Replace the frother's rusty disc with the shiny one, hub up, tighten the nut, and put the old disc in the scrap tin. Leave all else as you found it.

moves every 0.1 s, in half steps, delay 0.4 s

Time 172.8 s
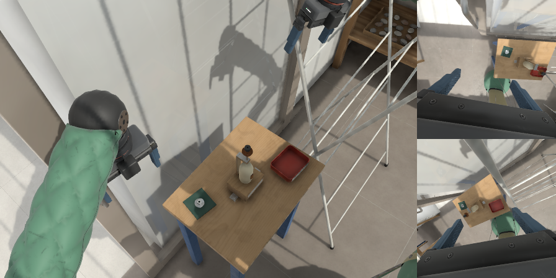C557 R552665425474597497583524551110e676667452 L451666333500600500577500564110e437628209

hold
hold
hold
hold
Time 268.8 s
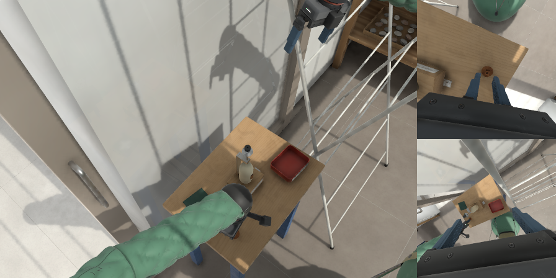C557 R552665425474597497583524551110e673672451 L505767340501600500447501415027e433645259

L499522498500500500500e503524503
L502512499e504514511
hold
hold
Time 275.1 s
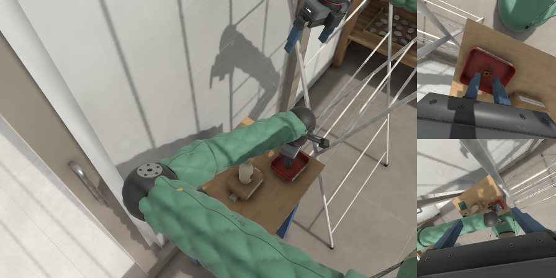C557 R552665425474597497583524551110e673672451 L553762399500600499446499416028e462661324

L499460496500500500540
L499482496500500500523
hold
L501496497
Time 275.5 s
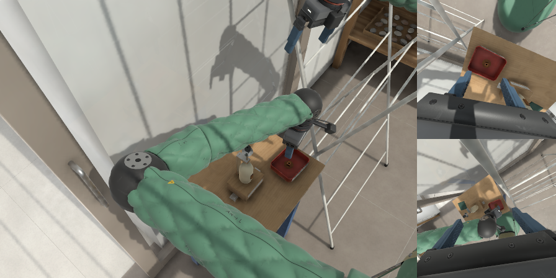C557 R552665425474597497583524551110e673672451 L553743399500600500446500416076e459651324

hold
hold
hold
hold
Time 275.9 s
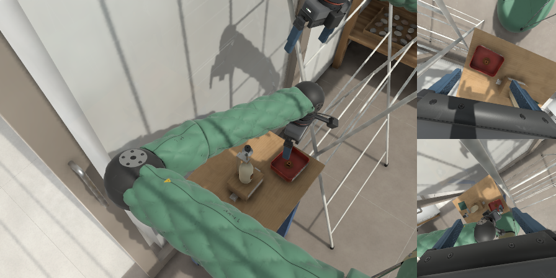C557 R552665425474597497583524551110e673672451 L553740399500600500446500416110e459650323

hold
hold
hold
hold
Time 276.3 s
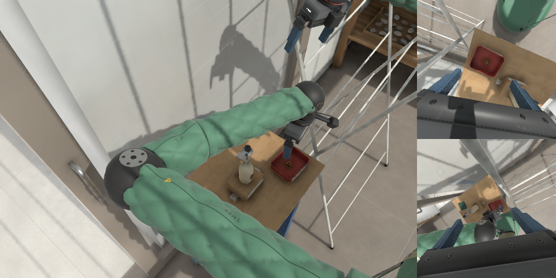C557 R552665425474597497583524551110e673672451 L553740399500600500446500416110e459649324

hold
hold
hold
hold
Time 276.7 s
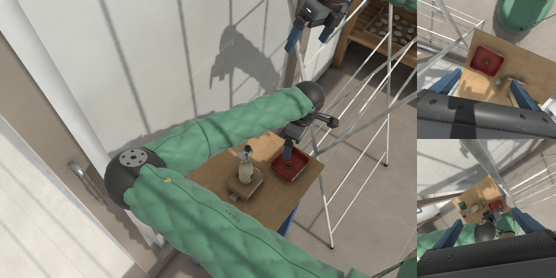C557 R552665425474597497583524551110e673672451 L553740399500600500446500416110e459649324

done
